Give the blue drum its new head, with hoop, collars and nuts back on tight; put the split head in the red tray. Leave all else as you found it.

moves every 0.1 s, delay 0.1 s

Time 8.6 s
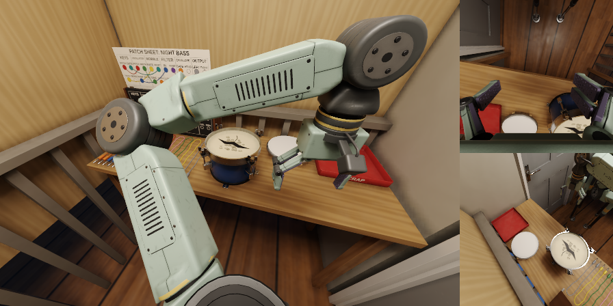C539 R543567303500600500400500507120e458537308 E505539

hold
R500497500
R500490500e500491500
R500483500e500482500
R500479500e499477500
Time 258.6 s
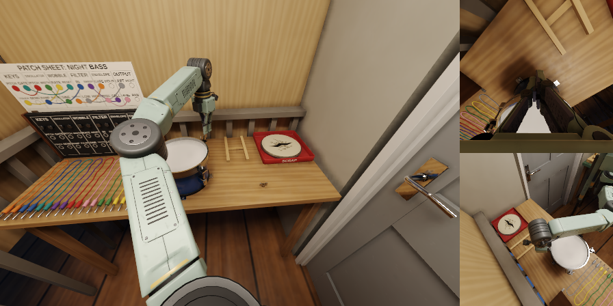C539 R476590397500600500581500442000e450551313 E484539

R497499460501501500500
R477501469500501500500
R465500481499502499500
R463500500
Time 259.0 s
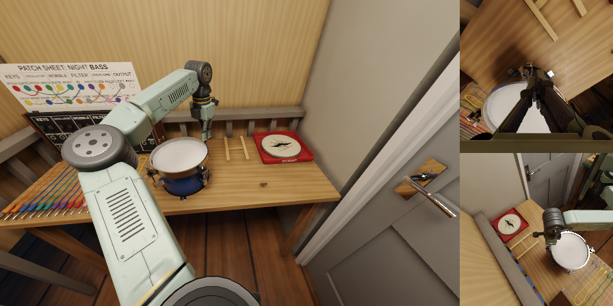C539 R470590385499600501580501440000e437550303 E484539

R471500516499501499500
R491501525499502500500
R509501527500502501500
R525501531
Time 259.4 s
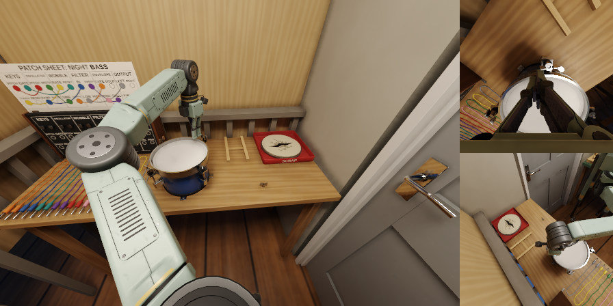C539 R464590392500600499579499438000e442551308 E484539

R533500531501501501500
R534500510500502500500
R528500483501502500500
R511499464501502500500
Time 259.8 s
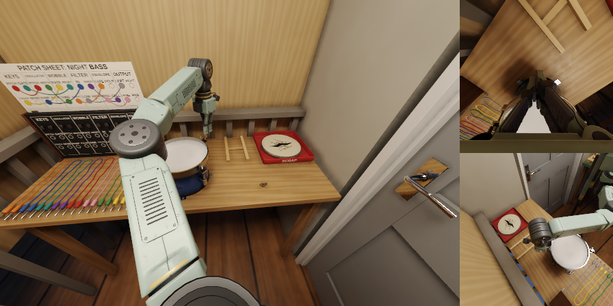C539 R476590397500600500577500437000e449551313 E484539

R495499460
R475500469500501500500
R464501484499501500500
R464501504499501499500
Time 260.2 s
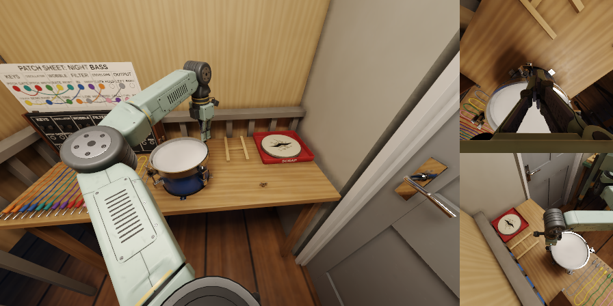C539 R469590385500600501576501435000e437550303 E484539

R472501519499502500500
R492500525
R511500525500501501500
R527500529501501500500
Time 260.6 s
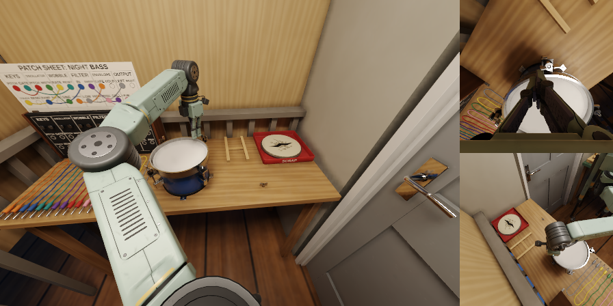C539 R464590393500600499575500433000e442551308 E484539

R535500530501502500500
R534501508
R527500481501502501500
R509499462501502500500
